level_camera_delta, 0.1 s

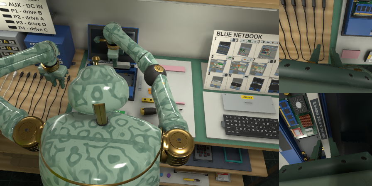R -94 924 884, 1 100 6, 8 -6 100, 22. L -339 885 699, 1 100 1, 97 -1 -26, 29. Base. Camera 1842, 3 80 60, 100 -3 0

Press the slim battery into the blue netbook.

R502502499508500498478 L500500500 B500500500
